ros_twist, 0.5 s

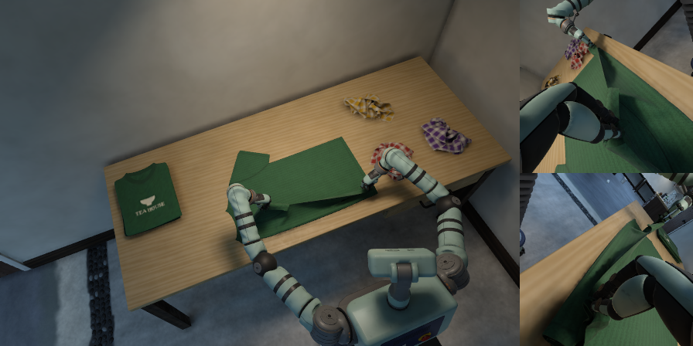R 586 -220 874, 0 0 -100, 1 100 0, 0, tips 12 29 105, 18 41 105, 7 42 106. L 651 252 944, 0 0 -100, 1 100 0, 0, tips 12 -30 106, 18 -43 106, 2 -43 106. Base. Camera -22 394 2394, 50 -11 -86, -36 -93 -9

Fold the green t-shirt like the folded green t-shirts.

right_twist: {linear: {x: 0.002, y: 0.000, z: -0.001}, angular: {x: 0.00, y: 0.00, z: 0.00}}
right_gripper: {position: 0.000}
right_thumb: {thumb_x: 0.000, thumb_y: 0.000, thumb_z: 0.000}
right_index: {index_x: 0.000, index_y: 0.000, index_z: 0.000}
right_middle: {middle_x: 0.000, middle_y: 0.000, middle_z: 0.000}
left_twist: {linear: {x: 0.000, y: -0.001, z: 0.000}, angular: {x: 0.00, y: 0.00, z: 0.00}}
left_gripper: {position: 0.000}
left_thumb: {thumb_x: 0.000, thumb_y: 0.000, thumb_z: 0.000}
left_index: {index_x: 0.000, index_y: 0.000, index_z: 0.000}
left_middle: {middle_x: 0.000, middle_y: 0.000, middle_z: 0.000}
cmd_vel: {linear: {x: 0.000, y: 0.000}, angular: {z: 0.000}}
